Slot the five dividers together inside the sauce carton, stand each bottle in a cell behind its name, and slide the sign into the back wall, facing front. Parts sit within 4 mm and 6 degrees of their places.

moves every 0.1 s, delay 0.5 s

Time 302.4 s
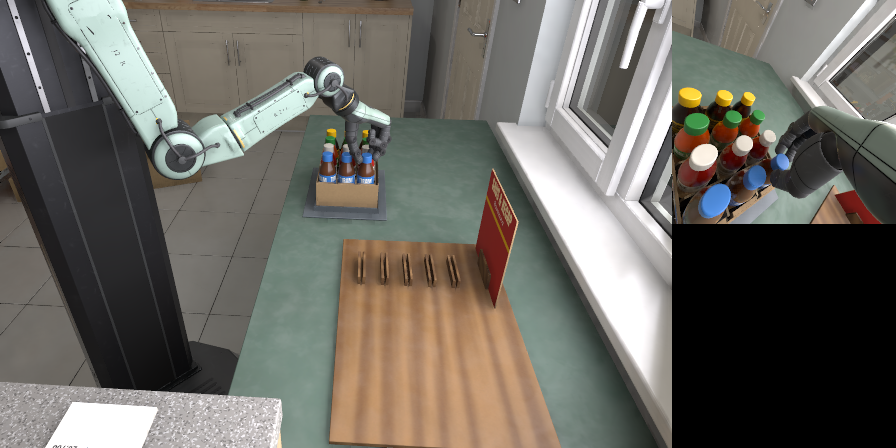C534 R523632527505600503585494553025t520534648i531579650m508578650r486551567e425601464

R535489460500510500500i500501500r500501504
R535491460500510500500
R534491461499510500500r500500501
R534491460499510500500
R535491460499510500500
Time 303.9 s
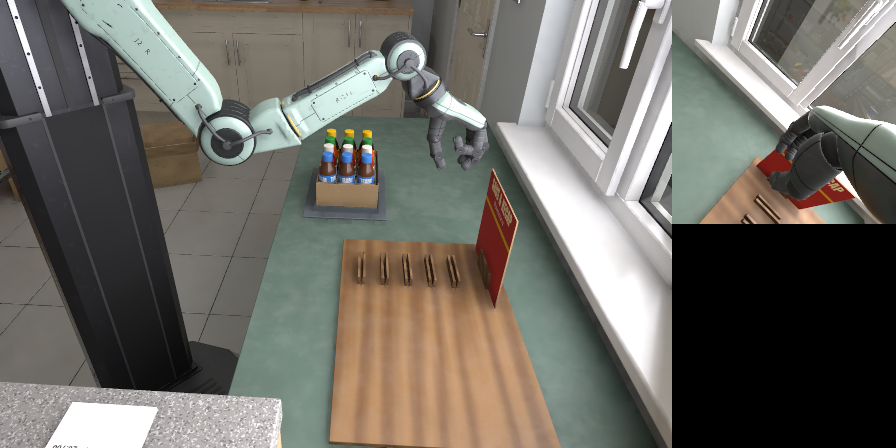C534 R567612475505600501599495513030t520532648i531581650m508581650r487549579e455588457

R506507493
R501502499
R500500501500500499500
hold
R499502500t500501500i500499500m500498500
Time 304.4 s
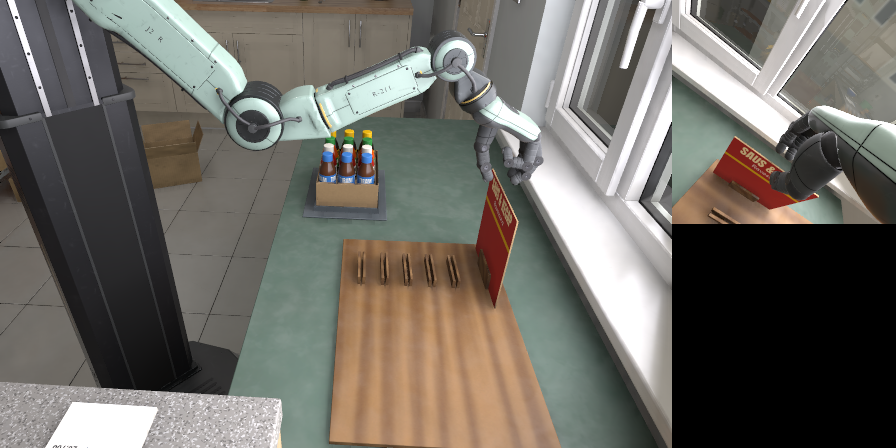C534 R584609455504600500600496496030t520532648i531581650m508581650r487549579e469578451

R499508501500500499500t500504500i500495500m500495500
R499514501m500495500
R499517501t500504500i500495500m500494500
R500516501t500503500i500495500m500495500
R500511500t499503500i500495500m500494500
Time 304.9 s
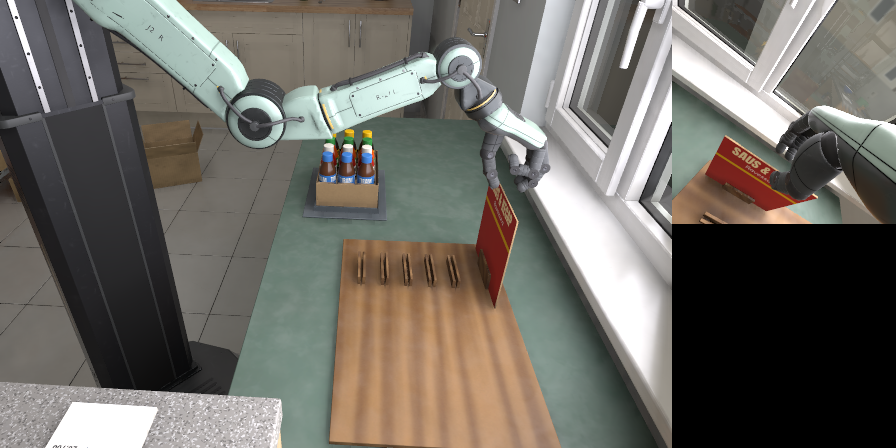C534 R586610453505600500600495494030t520532648i531581650m508581650r487549579e469577450

R500504500t499503500i500495500m500494500
Rt500503500i500495500m500494500
Rt500504500i500495500m500494500
Ri500495500m500494500
Rt500504501i500495500
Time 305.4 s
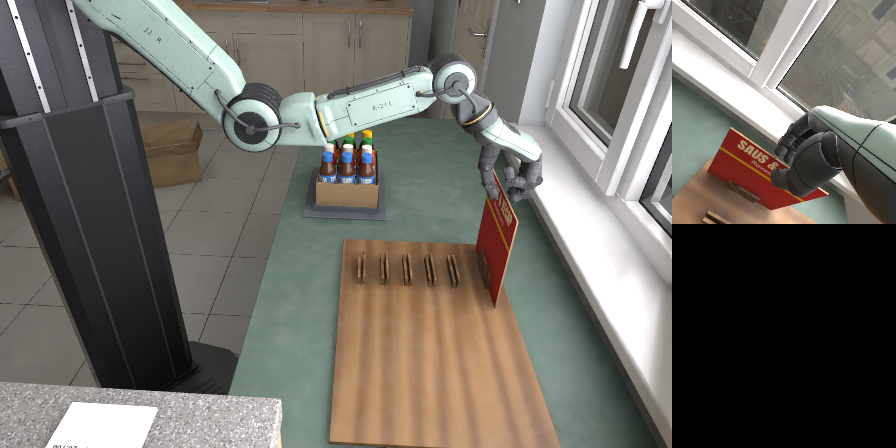C534 R585618453506600500600494494018t520537648i531574650m508573650r487549579e468579450

Rt500504501i500495500
Rt500501500i500499500m500498499
Rt501507497i499497498m499495497r500500499
R500498500t501515494i498494497m499491495r500500496
R500486500t502520492i498492496m499490494
